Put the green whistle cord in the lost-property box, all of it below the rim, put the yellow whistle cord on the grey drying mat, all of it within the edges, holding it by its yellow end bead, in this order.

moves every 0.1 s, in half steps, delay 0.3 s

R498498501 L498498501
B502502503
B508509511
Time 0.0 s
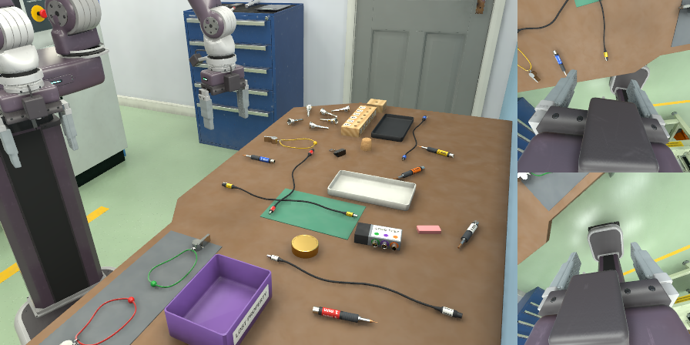C528 R398585437500600500424500436094e358474456 L479597501499600501423500436094e440484517

B515518522
R504500500 L504502500 B522526533
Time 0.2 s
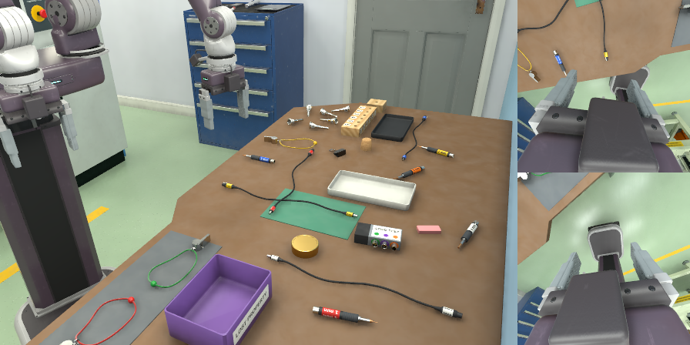C528 R398585437500600500424500435094e358474456 L479597501499600501423500436094e440484517

B528534543
B533541551
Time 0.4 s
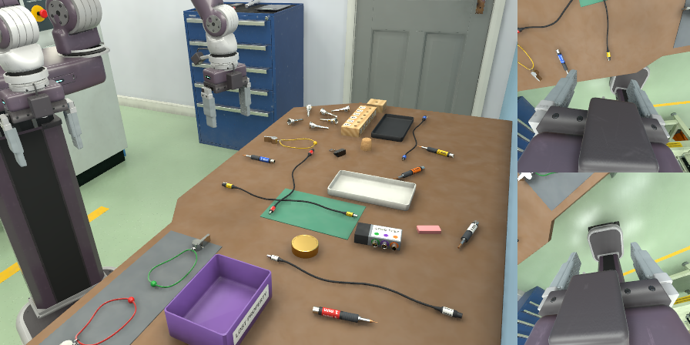C528 R405585439500600500426500433094e365474457 L483596505500600501425500434094e445484520

B537546557
B540550563
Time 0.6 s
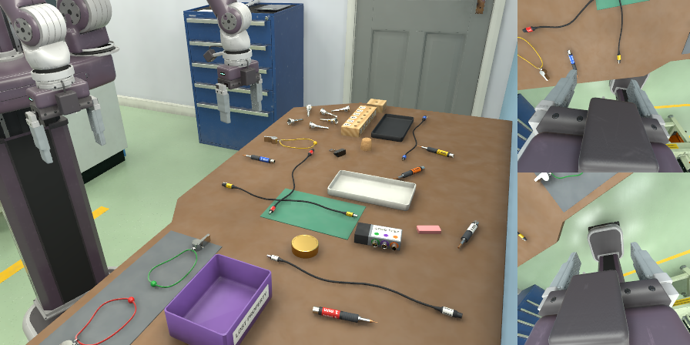C528 R419585443500600500430500429094e378474458 L494597514499600501429500429094e454484526

B541552565
B542553566
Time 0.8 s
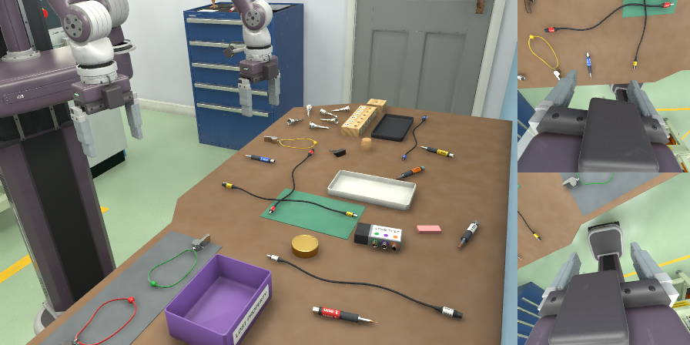C528 R439585450500600500436500423094e396474462 L507597527499600501436500423094e466484536

B541551564
B538548560
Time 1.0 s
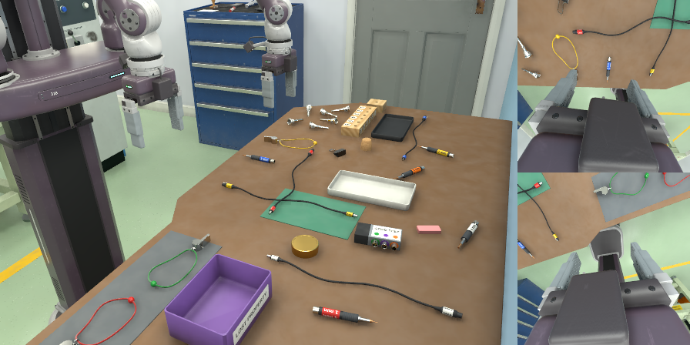C528 R459585461500600500444500417094e416474468 L520597544499600500443500418094e478484549

B535544554
B531538547
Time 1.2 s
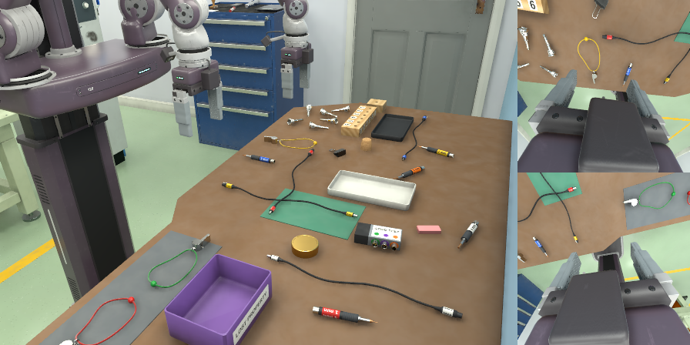C528 R479585473499600500452500412094e435474476 L531597562499600500452500412094e489484562

R494498498 B525530538
B518522528
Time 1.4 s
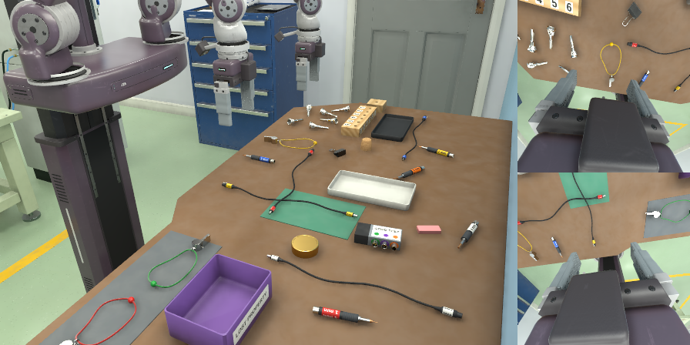C528 R495585486499600500460500408094e450474485 L539597578499600500459500409094e497484575

B511513517
hold
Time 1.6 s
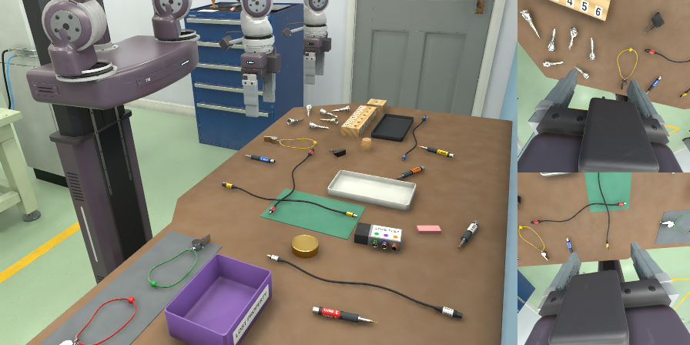C528 R506585495499600500466499406094e461474492 L545597590499600500465499406094e502484584

hold
hold
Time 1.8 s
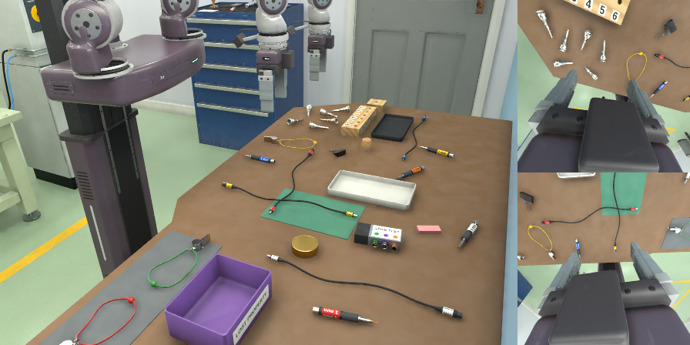C528 R511585500499600500468499405094e466474495 L547597596499600500467499405094e504484589

hold
hold
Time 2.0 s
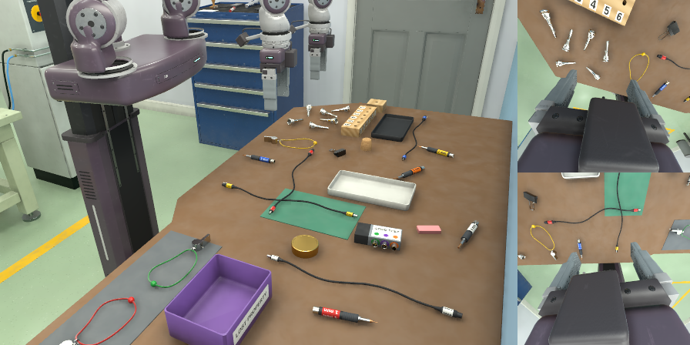C528 R510585500500600500468500405094e466474495 L546597596499600500468500405094e504484589

hold
hold
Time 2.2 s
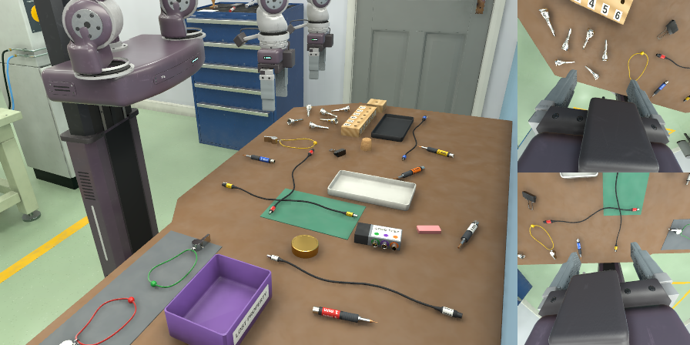C528 R510585499500600500468500405094e466474495 L546597595499600500468500405094e505484589

hold
R482504480500490500460
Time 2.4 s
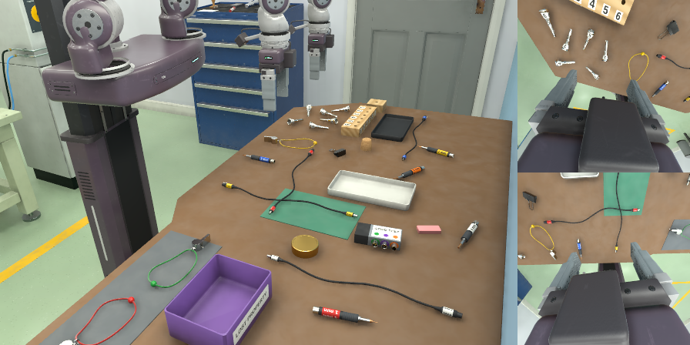C528 R511585500500600500468500405094e466474495 L547597596499600500468500405094e505484589

R469512463500480500460
R459520448500472500473
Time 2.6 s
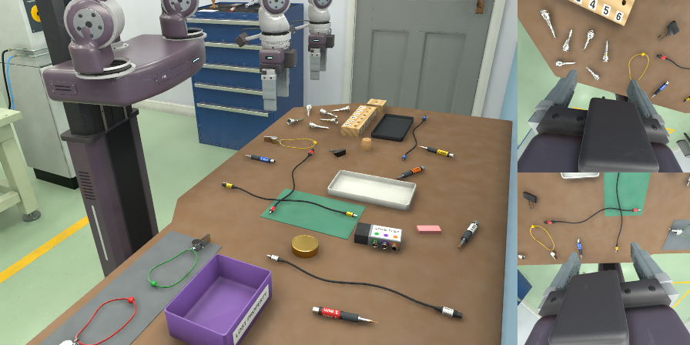C528 R510585500500600500468500405094e466474495 L546597596499600500468500405094e505484589

R452524439500468500500
R448524435500466500500
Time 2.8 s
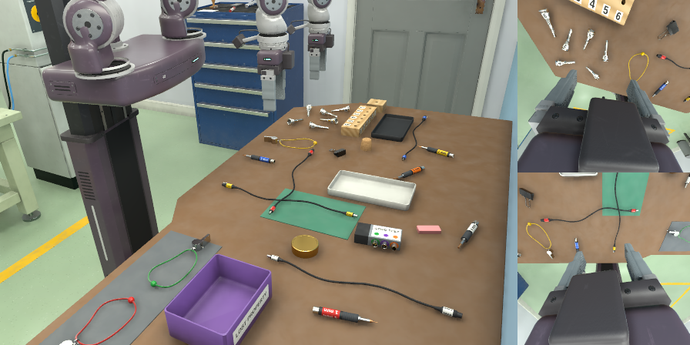C528 R508586496500600500475500403054e466473493 L546597596499600500468500405094e505484589

R446524434500464500500
R448524435498464500500
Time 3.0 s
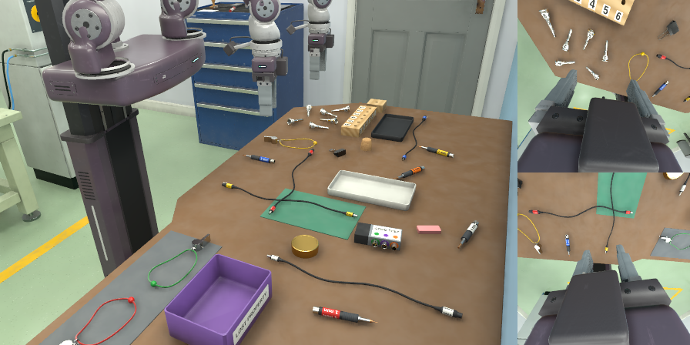C528 R503589490500600500487500401046e465473490 L546597596499600500468500405094e505484589

R446524432498464500500
R446524434498464500500
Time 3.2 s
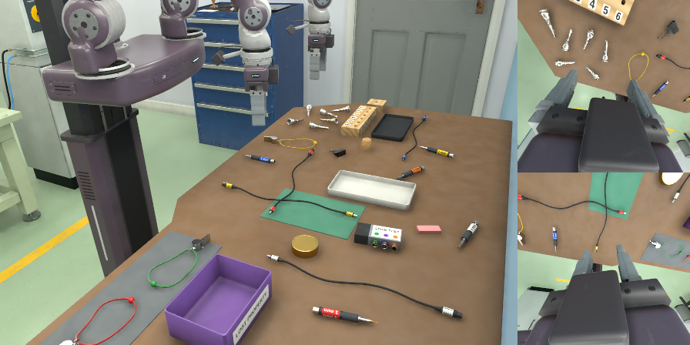C528 R498592483500600501500501400046e464473485 L546597596499600500468500405094e505484589

R448524435498464500500
R448526433498464500500
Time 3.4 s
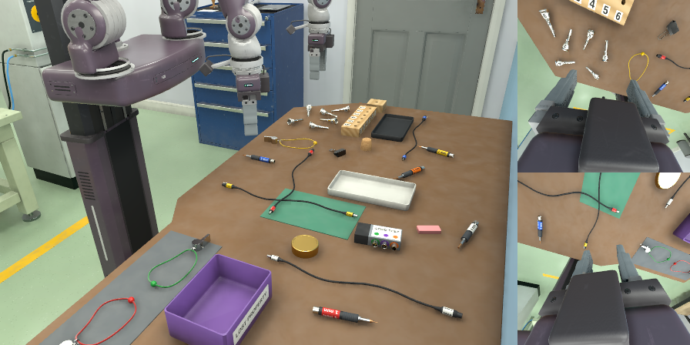C528 R494594477500600500510500401046e464474483 L546597596499600500468500405094e505484589

R446528434500466500500 L498498500
R448532437500466500500
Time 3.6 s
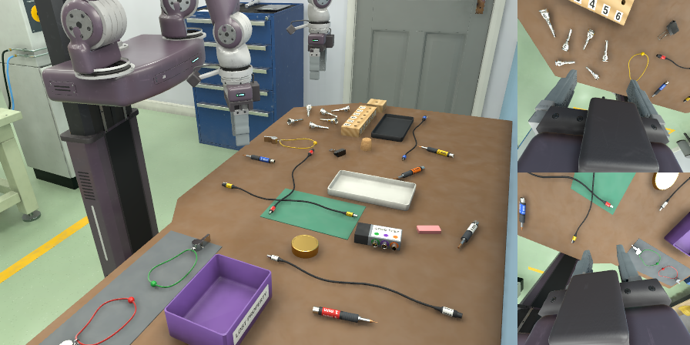C528 R487597469500600500527500404046e463475475 L546597596499600500468500405094e505484589

R452538439498464500500
R455546441498464500500
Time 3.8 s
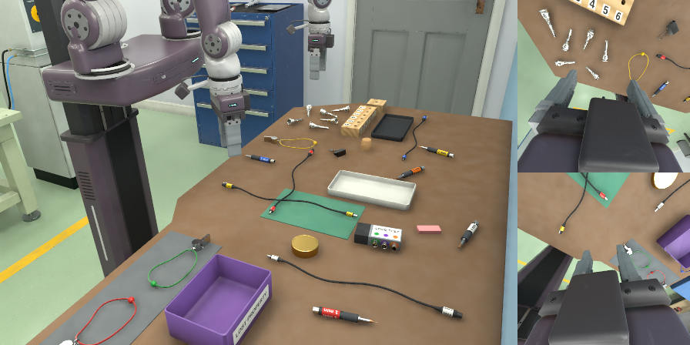C528 R482600462500600501539501408046e462477469 L546597596499600500468500405094e505484589

R455552445498464502500
R459558450498464500500
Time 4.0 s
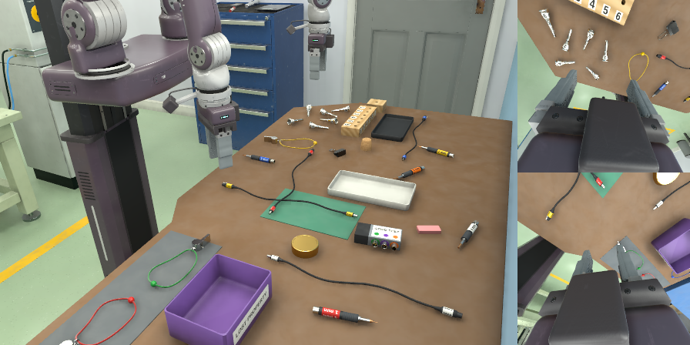C528 R477605455501600501551501414046e461480463 L546597596499600500468500405094e505484589

R464562456498464500500
R472566461500464498500
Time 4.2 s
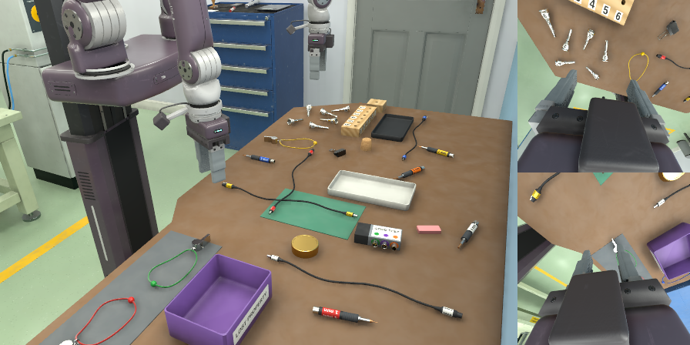C528 R472610449500600501562501422046e461485456 L546597596499600500468500405094e505484589

R475568467500466498500
R481560472498470498500e493560467
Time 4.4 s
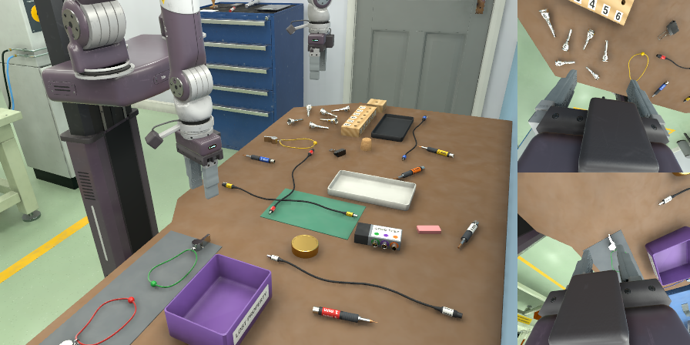C528 R468617444499600500572501431046e461491449 L546597596499600500468500405094e505484589

R486546479498476500500e497548474
R493526487498486500500e501528486
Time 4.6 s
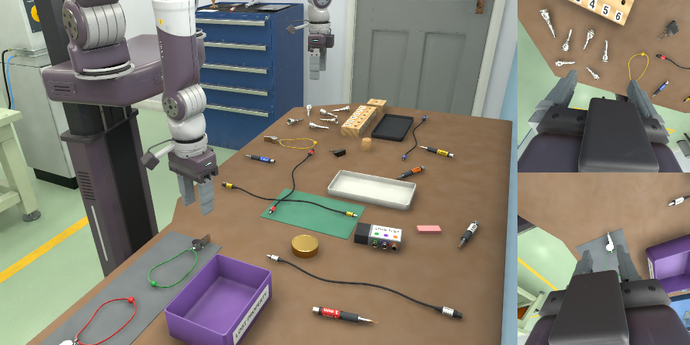C528 R466625441500600501580501441046e461498444 L546597596499600500468500405094e505484589

R498508496e502510496
Re502502502
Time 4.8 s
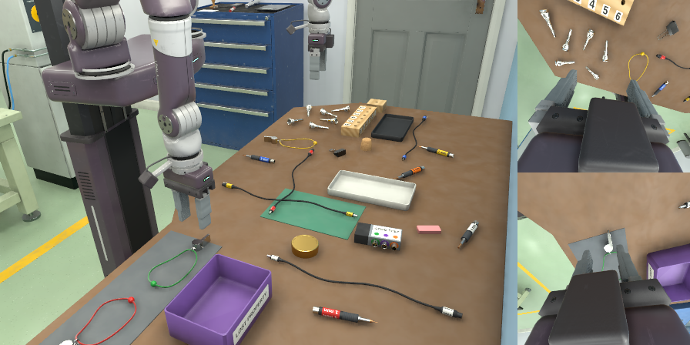C528 R464630438500600501586501448046e461504440 L546597596499600500468500405094e505484589

hold
R500502500
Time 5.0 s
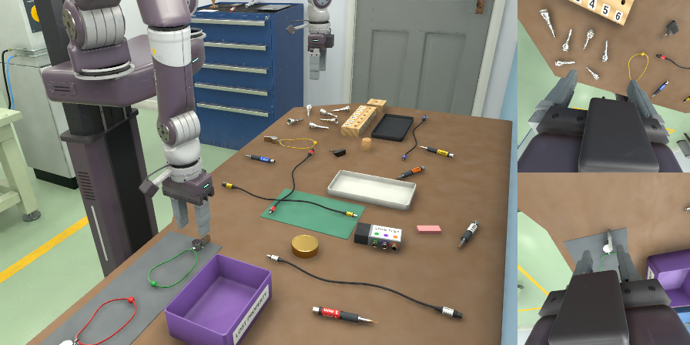C528 R464632438500600501587500450046e461505440 L546597596499600500468500405094e505484589

R502518498
R505536494
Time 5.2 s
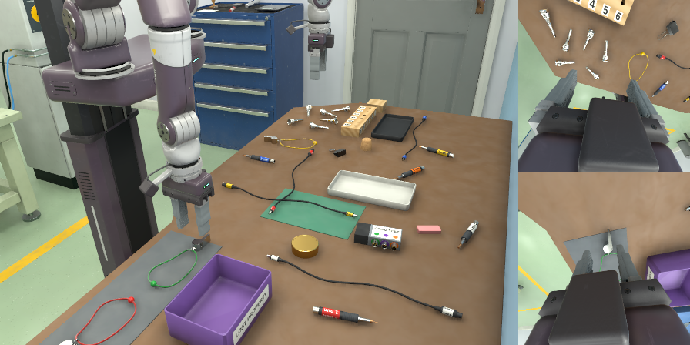C528 R464632438500600500587500450046e461505440 L546597596499600500468500405094e505484589

R507544495
R507540495
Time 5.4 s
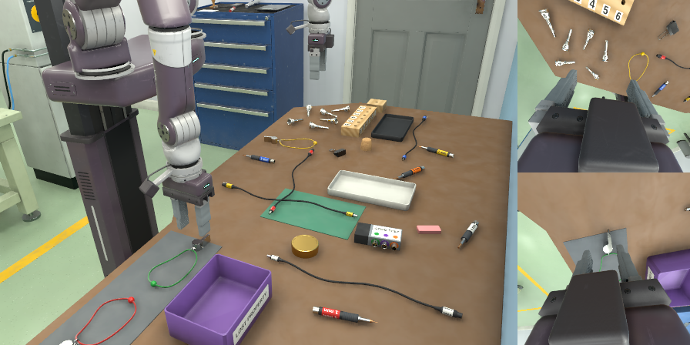C528 R464633438500600500587500450046e461506440 L546597596499600500468500405094e505484589

R502524496
R500510500
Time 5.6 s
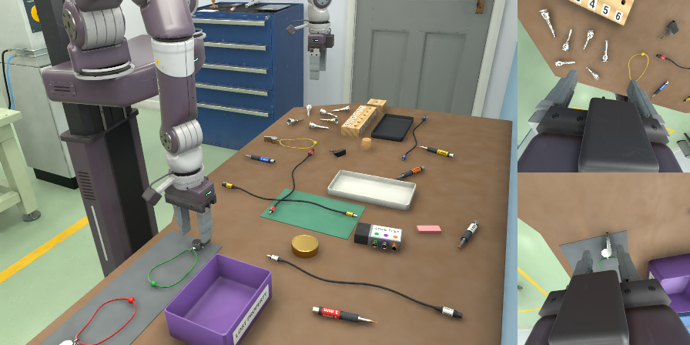C528 R465638437500600500587500450046e462511439 L546597596499600500468500405094e505484589

R498502502
hold
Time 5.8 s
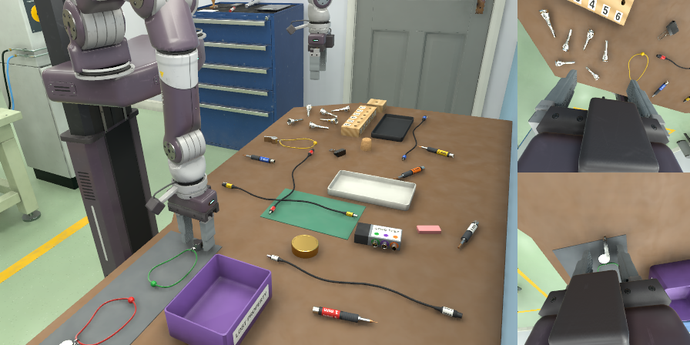C528 R466642436500600500587500450046e463515438 L546597595499600500468500405094e505484589

hold
R498498500500500500460
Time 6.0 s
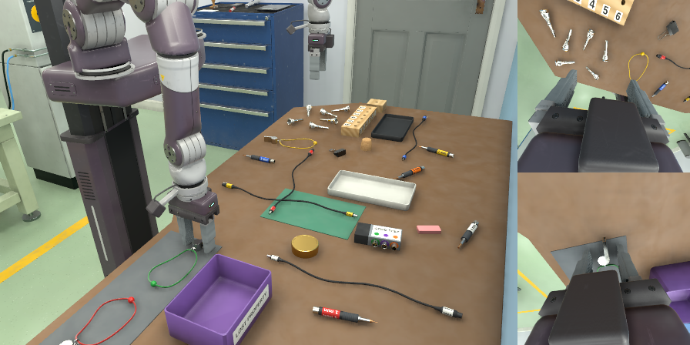C528 R466642436500600500587500450046e463515438 L546597596499600500468500405094e505484589

R498498500500500500460
R498500500500500500462
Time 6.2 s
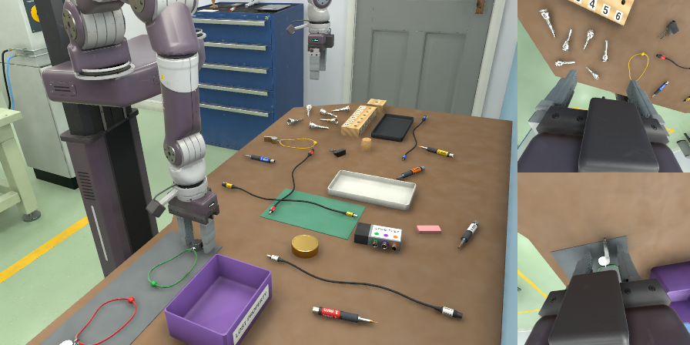C528 R466642436500600500587500450046e463515438 L546597596499600500468500405094e505484589

hold
hold
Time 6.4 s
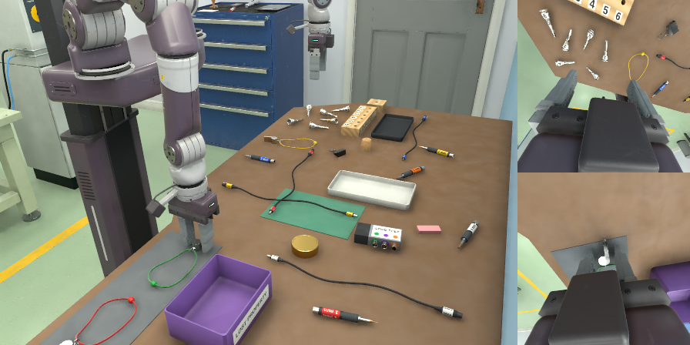C528 R466642436500600500587500450019e463515438 L546597596499600500468500405094e505484589

hold
R498488500
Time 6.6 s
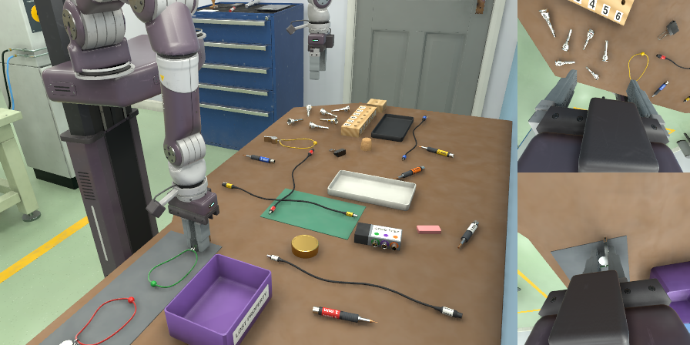C528 R466642436500600500587500450019e463515438 L546597596499600500468500405094e505484589

R496476498
R491468487
R486462479
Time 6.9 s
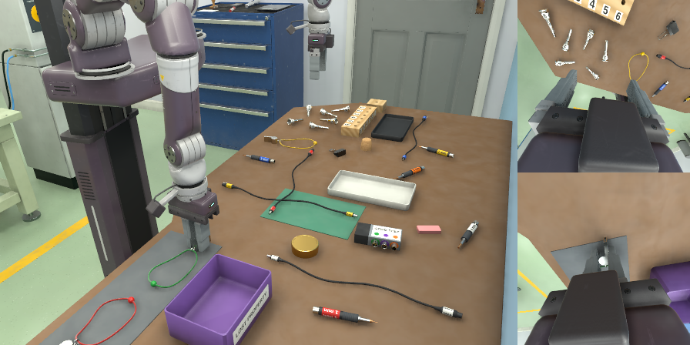C528 R466642436500600500587500450019e463514438 L546597596499600500468500405094e505484589

R483450470
R481440466e461446504 Le502502500
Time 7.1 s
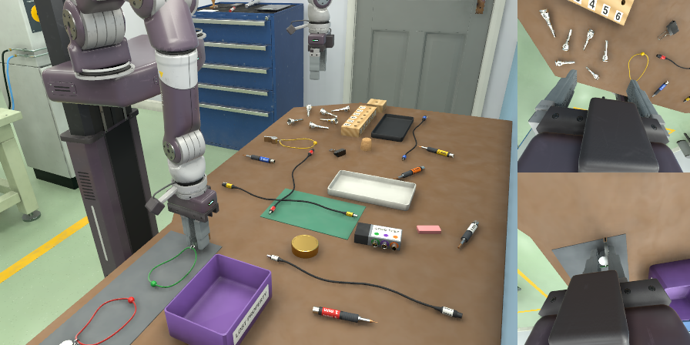C528 R465640436500600500587500450019e462513438 L546597596499600500468500405094e505484589

R480430460e455440508
R480422454500502500500
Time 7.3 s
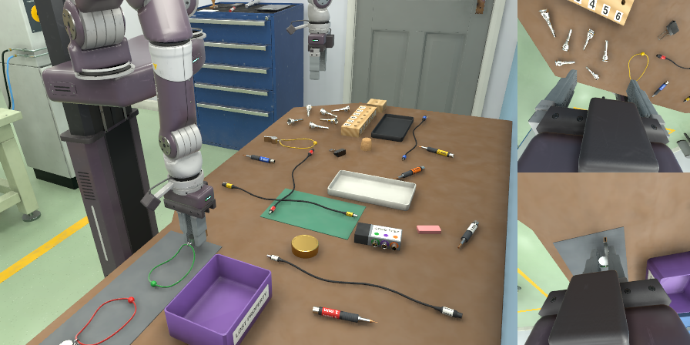C528 R464635433500600500587500450019e458506437 L546597596499600500468500405094e505484589

R485416452
R491416453
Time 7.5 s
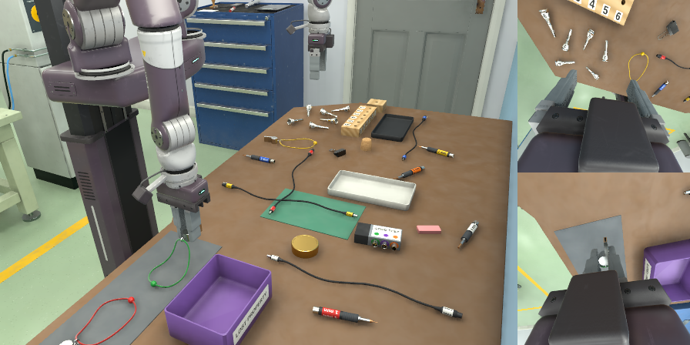C528 R462630430500600500587500450019e456503437 L546597595499600500468500405094e505484589

R503416452
R515418451
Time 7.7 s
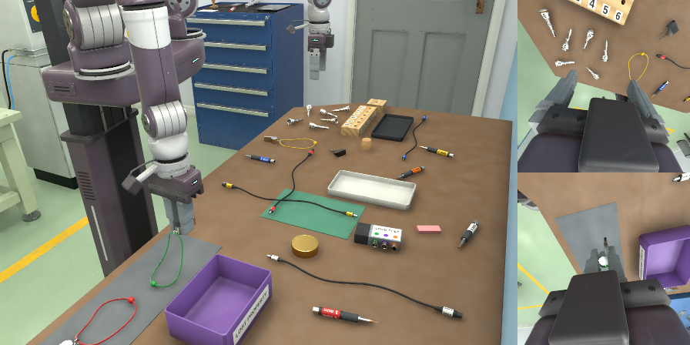C528 R460619424501600500586499450019e448492438 L546597596499600500468500405094e505484589

R527426450
R539436448
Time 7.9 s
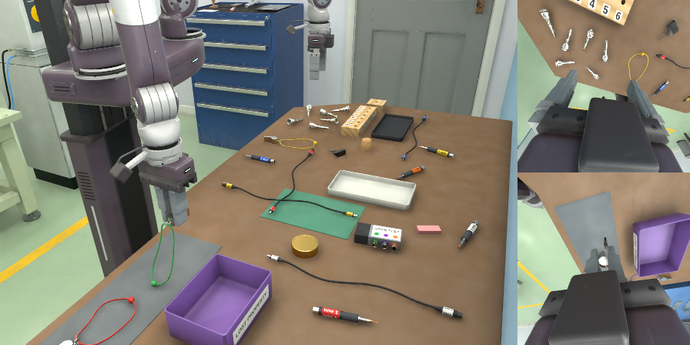C528 R459610419501600500586499449019e445486440 L546597596499600500468500405094e505484589

R550448443494500495500
R554460439487500491500
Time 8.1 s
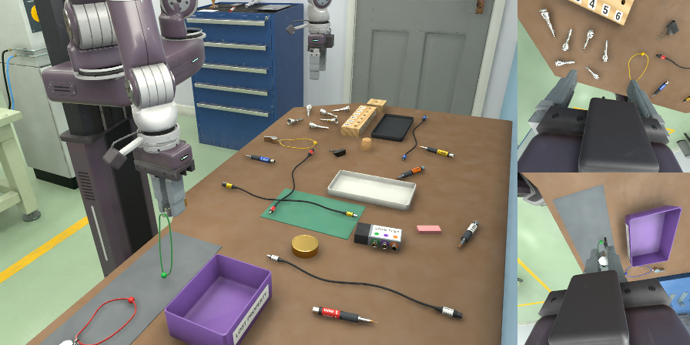C528 R461601414500600500586499449019e444482442 L546597596499600500468500405094e505484589

R556470439483500488500
R552480443485500490500
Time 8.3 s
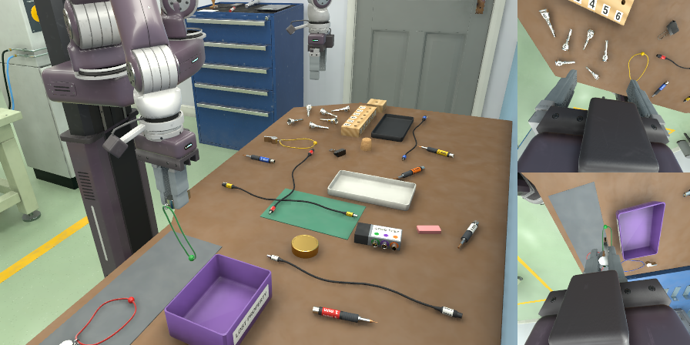C528 R466595408500600499586499450019e444481442 L546597596499600500468500405094e505484589

R545490450487500491500
R536496459489500493500
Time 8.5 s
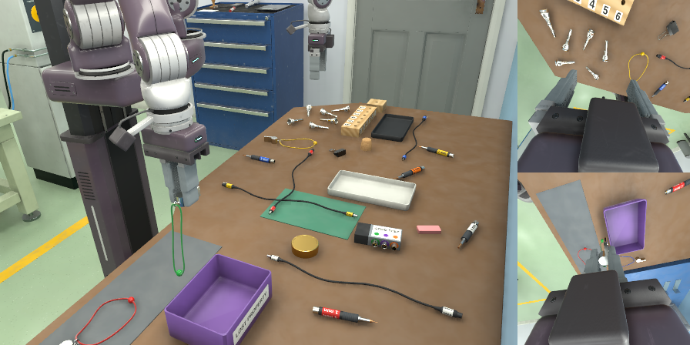C528 R472591401504600494586494450019e445481442 L546597595499600500468500405094e505484589

R527498470
R518500480
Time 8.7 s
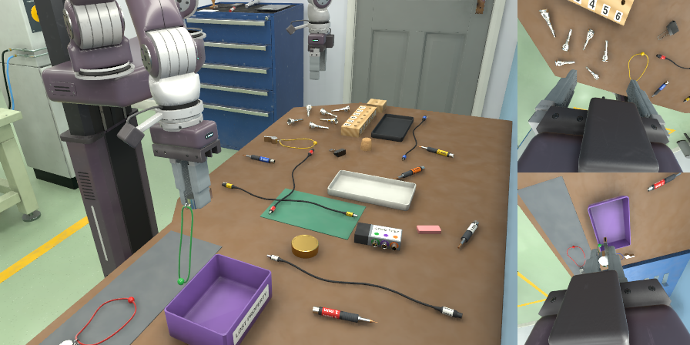C528 R478590395507599489586489450019e447483441 L546597596499600500468500405094e505484589

R509498489
hold
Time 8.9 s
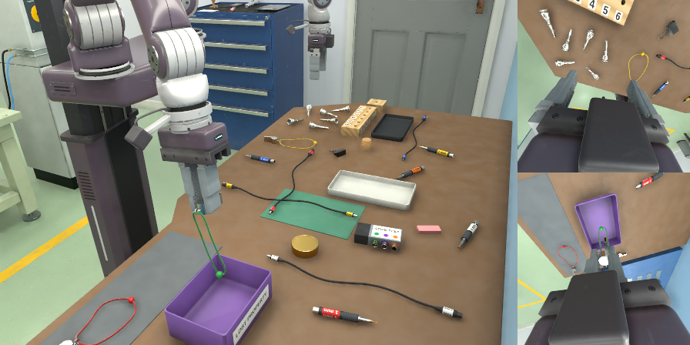C528 R482590391509599486586485451019e448485440 L546597595499600500468500405094e505484589

R498498502498500498500
hold
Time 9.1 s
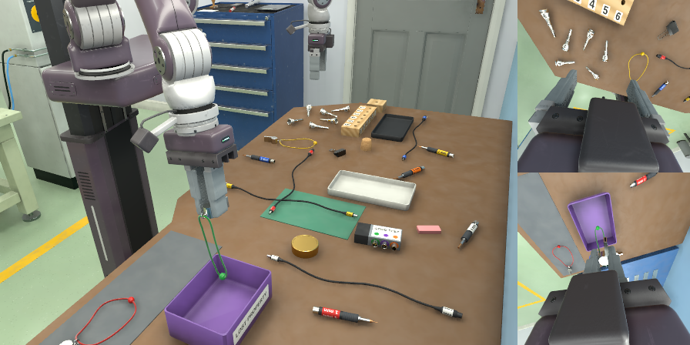C528 R484590389509599486586485451019e449486439 L546597596499600500468500405094e505484589

R498498502
hold
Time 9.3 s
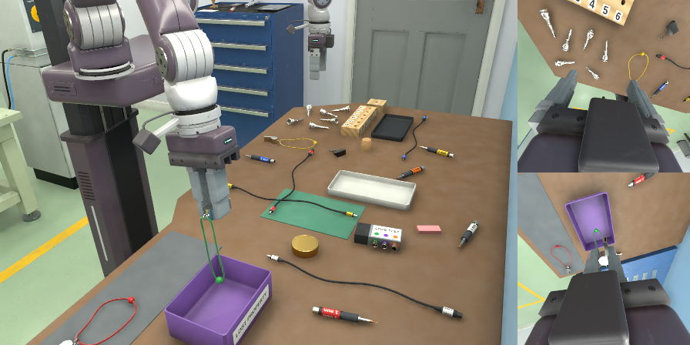C528 R484590389509598485586485451019e449486439 L546597595499600500468500405094e505484589

hold
hold
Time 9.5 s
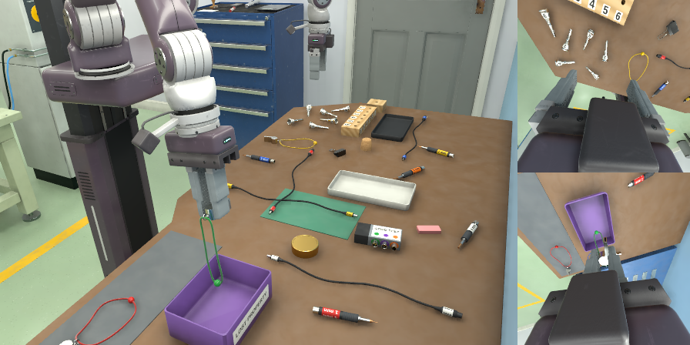C528 R484590389510598485585484451019e449486439 L546597596499600500468500405094e505484589

R498496502
hold
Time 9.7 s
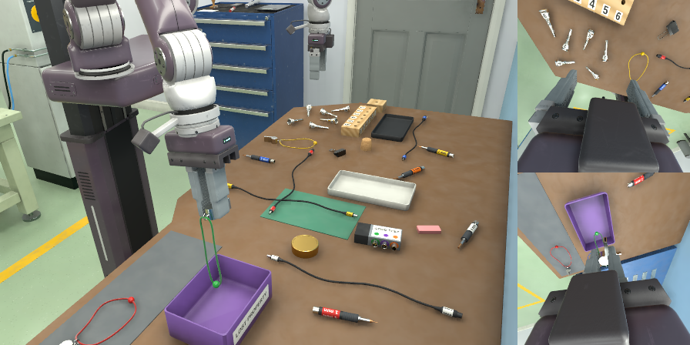C528 R484590389510598485585484451019e449486439 L546597596499600500468500405094e505484589

hold
hold
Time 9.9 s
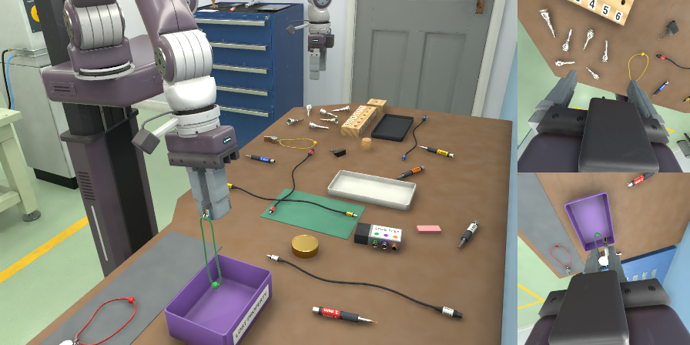C528 R484590389510598485585484451019e449485439 L546597596499600500468500405094e505484589

hold
hold
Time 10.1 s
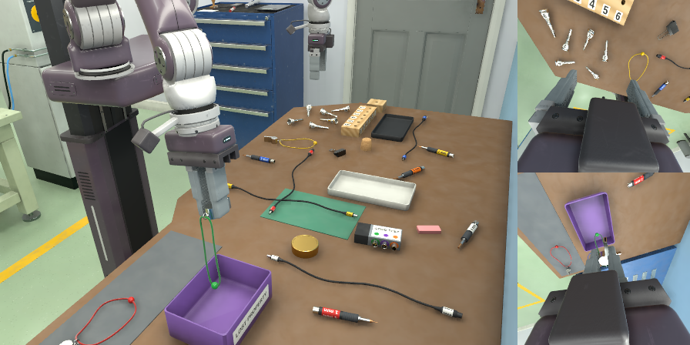C528 R484589389510598485585484451019e449485439 L546597596499600500468500405094e505484589

hold
hold
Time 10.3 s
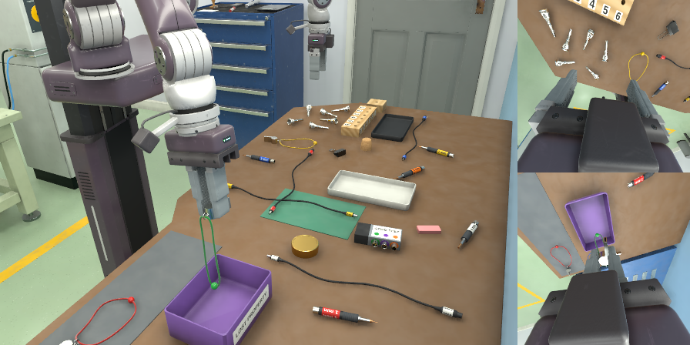C528 R484589389510598485585484451019e449485439 L546597596499600500468500405094e505484589

hold
hold
